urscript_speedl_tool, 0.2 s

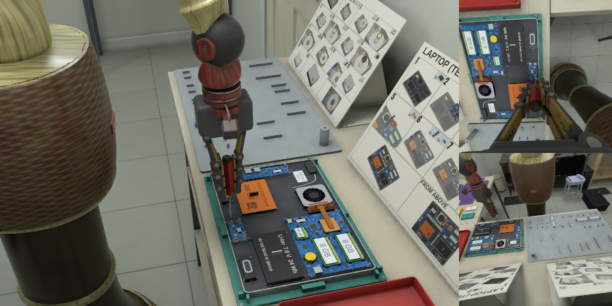R -28 573 742, 1 100 0, -98 1 -20, 16. Camera 1539, -3 56 83, 100 5 0

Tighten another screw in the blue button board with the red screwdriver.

speedl(in_tool([-0.004, 0.005, 0.020, 0.00, 0.00, 0.00]), a=5)
rq_move(255)
